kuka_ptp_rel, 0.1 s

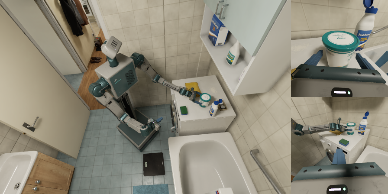R joints 16 -7 103 -116 100 -63, 534 1 223, 2 94 -35, 100 -2 0, 0. L joints 4 25 87 -19 -27 -133, 665 504 81, 89 34 -31, 36 -93 0, 110. Torso joints 878. Camera 959 -436 1305, -51 38 -77, 72 67 -14

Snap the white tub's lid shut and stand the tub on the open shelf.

R: GRIP(0.5)
L: PTP_REL {A1 1.16, A2 -0.29, A3 -1.81, A4 -0.02, A5 0.86, A6 -0.38}
